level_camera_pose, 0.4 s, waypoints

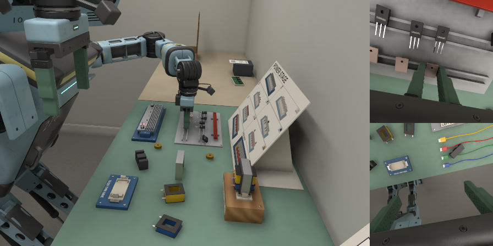R -184 179 463, 0 100 0, -7 0 -100, 110. L 29 498 1019, 0 100 0, -7 0 -100, 22. Base. Camera 523, 2 44 90, 100 -5 0
R454545366500600500493500400110 L507624505500600500493500400022 B500500500

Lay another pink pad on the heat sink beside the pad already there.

L507624505499600500493500400017
